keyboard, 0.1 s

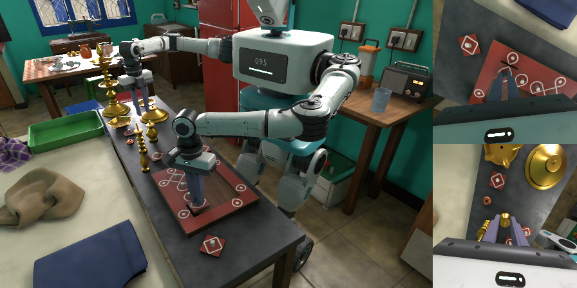R -343 490 1039, 1 100 0, 76 0 65, 30. L -85 579 583, 3 100 -5, -90 5 43, 12. Base. Camera 634, -3 55 84, 100 5 0

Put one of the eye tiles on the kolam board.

R> a20 f1 w11 L> x3
